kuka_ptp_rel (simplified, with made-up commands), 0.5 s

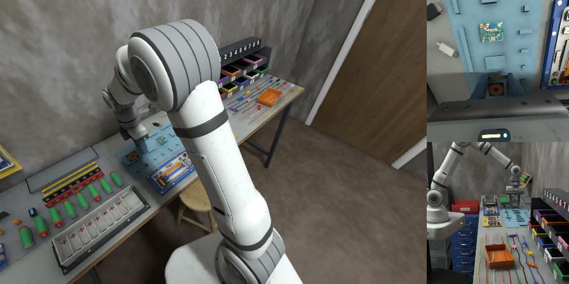R joints -23 23 103 0 53 90, 530 202 34, 0 0 -100, -92 -39 0, 41. Torso joints 349. Camera -2 120 557, 63 -26 -73, -38 -92 0

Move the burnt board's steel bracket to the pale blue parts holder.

PTP_REL {A1 -0.05, A2 1.80, A3 0.63, A4 0.00, A5 -2.41, A6 0.04}
GRIP(31.4)
